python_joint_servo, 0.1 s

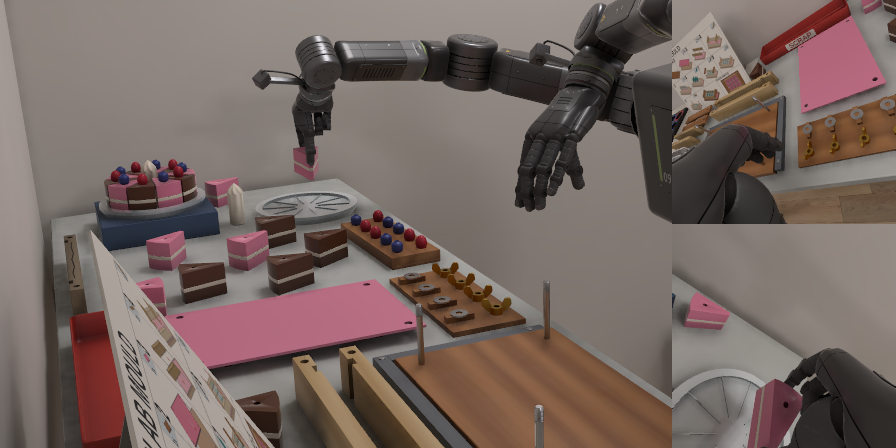R joints 117 45 -103 61 59 -104 97, 605 -504 978, 0 -9 -100, 2 -100 9, 43, tips 15 7 124, 15 85 126, 6 45 63, -10 42 56, -22 42 51. L joints 144 28 -98 131 100 -98 127, 356 99 1014, 0 0 -100, -86 -50 0, 96, tips 15 12 123, 21 -106 124, 4 -106 125, -13 -107 122, -28 -104 102. Torso joints 187. Base. Camera 832 1245 1337, -15 -95 -28, -98 17 -7
right.servo_j([2.039, 0.783, -1.802, 1.064, 1.028, -1.809, 1.691])
right.gripper.move(0.043)
right.move_thumb(0.015, 0.007, 0.124)
right.move_index(0.015, 0.085, 0.126)
right.move_middle(0.006, 0.045, 0.063)
right.move_ring(-0.010, 0.042, 0.056)
right.move_little(-0.022, 0.042, 0.051)
left.servo_j([2.519, 0.484, -1.712, 2.285, 1.749, -1.718, 2.213])
left.gripper.move(0.096)
left.move_thumb(0.015, 0.012, 0.123)
left.move_index(0.021, -0.106, 0.124)
left.move_middle(0.004, -0.106, 0.125)
left.move_ring(-0.013, -0.107, 0.122)
left.move_little(-0.028, -0.104, 0.102)
torso.move(0.187)
base.move(0.000, 0.000, 0.000)

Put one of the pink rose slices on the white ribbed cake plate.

right.servo_j([2.005, 0.717, -1.803, 0.814, 0.998, -1.813, 1.685])
right.gripper.move(0.028)
right.move_thumb(0.016, 0.020, 0.123)
right.move_index(0.016, 0.073, 0.125)
right.move_little(-0.021, 0.041, 0.051)
left.servo_j([2.518, 0.485, -1.712, 2.286, 1.748, -1.718, 2.213])
